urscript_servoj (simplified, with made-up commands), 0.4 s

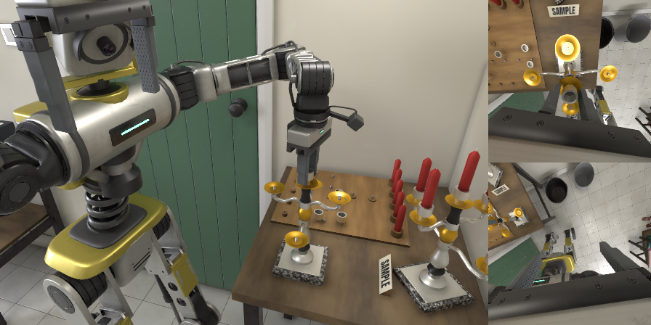R joints 165 39 -116 96 -32 110 -126, 286 -187 533, 0 0 -100, 0 -100 0, 110. L joints 98 50 -85 114 -81 97 57, 393 185 255, 0 0 -100, -13 -99 0, 34. Torso joints 449. Base. Camera 571 -433 648, -41 77 -50, 89 45 -3
right: servoj([2.8752, 0.6820, -2.0274, 1.6807, -0.5662, 1.9216, -2.1932])
right: rq_move(0)
left: servoj([1.7017, 0.8663, -1.4912, 1.9890, -1.4152, 1.6990, 1.0016])
left: rq_move(176)
set_torso([0.449])
set_base([0.000, 0.000, 0.0000])

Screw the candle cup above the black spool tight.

left: servoj([1.7331, 0.8698, -1.5284, 1.9915, -1.4043, 1.6762, 1.8301])
set_base([0.000, 0.000, 0.0001])
